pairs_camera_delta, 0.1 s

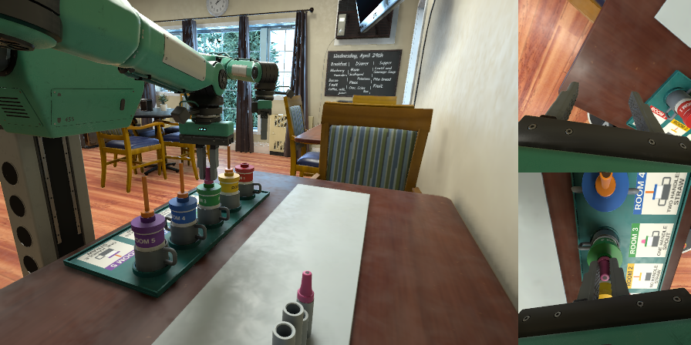R -116 4 670, -2 96 29, -98 -8 19, 15. L 17 -137 1045, -2 96 28, 0 28 -96, 72. Base. Camera 326, 2 -96 -28

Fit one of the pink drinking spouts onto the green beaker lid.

R: position x=-1 y=+14 z=+3 rotation rx=+0.0 ry=+0.0 rz=+0.0 grip=-7 | base forward=+0 left=+0 turn_left=+0.0
